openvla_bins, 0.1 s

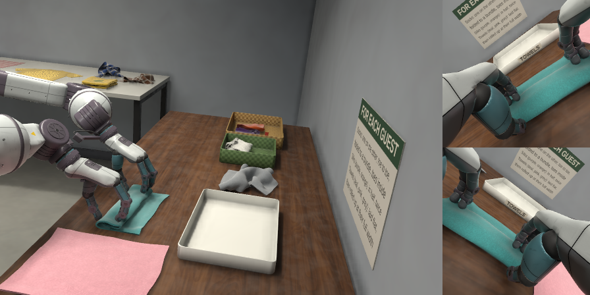R -306 178 1128, 8 95 31, 99 -5 -10, 41, tips 21 27 153, 30 89 154, 6 89 154. L -271 122 1297, 8 95 30, -97 1 23, 42, tips 21 -27 153, 30 -89 155, 5 -90 155. Base. Camera 1402, 9 -94 -33

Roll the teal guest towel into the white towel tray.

128 130 129 128 128 128 89 128 128 128 128 128 128 128 128 128 128 130 129 128 128 128 89 128 128 128 128 128 128 128 128 128 128 128 128
